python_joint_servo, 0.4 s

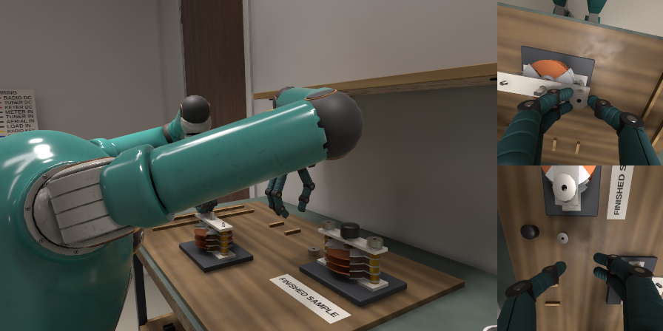R joints 125 56 -75 97 106 -95 -114, 502 -87 128, 0 1 -100, -100 -7 0, 40, tips 0 -29 145, 12 28 147, -12 27 146. L joints 112 56 -52 128 -72 103 -162, 352 84 121, 1 -2 -100, -13 99 -2, 20, tips 0 19 146, 12 -18 147, -12 -18 147. Torso joints 381. Base. Camera 40 -736 346, 47 87 -15, 87 -48 -4
right.servo_j([2.183, 0.972, -1.301, 1.689, 1.851, -1.663, -1.990])
right.gripper.move(0.040)
right.move_thumb(0.000, -0.029, 0.145)
right.move_index(0.012, 0.028, 0.147)
right.move_middle(-0.012, 0.027, 0.146)
left.servo_j([1.962, 0.975, -0.909, 2.238, -1.258, 1.801, -2.820])
left.gripper.move(0.020)
left.move_thumb(0.000, 0.019, 0.146)
left.move_index(0.012, -0.018, 0.147)
left.move_middle(-0.012, -0.018, 0.147)
torso.move(0.381)
base.move(0.000, 0.000, 0.000)

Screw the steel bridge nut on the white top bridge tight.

right.servo_j([2.184, 0.973, -1.301, 1.689, 1.851, -1.664, -1.990])
right.move_index(0.012, 0.027, 0.147)
left.servo_j([2.037, 1.009, -0.992, 2.245, -1.239, 1.737, -2.069])
left.gripper.move(0.029)
left.move_thumb(0.000, 0.024, 0.145)
left.move_index(0.012, -0.022, 0.146)
left.move_middle(-0.012, -0.022, 0.145)
